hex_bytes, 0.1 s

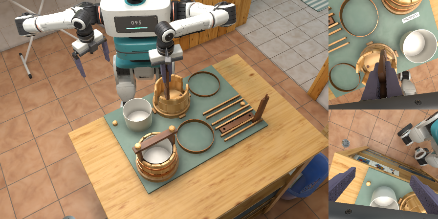R -339 1003 972, 0 100 0, 71 0 70, 128. L -12 992 879, 1 100 0, -96 1 -26, 11. Base. Camera 1282, -2 81 58, 100 2 0

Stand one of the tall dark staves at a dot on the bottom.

80080080080080080000076A8868107F6816738FFF800800800
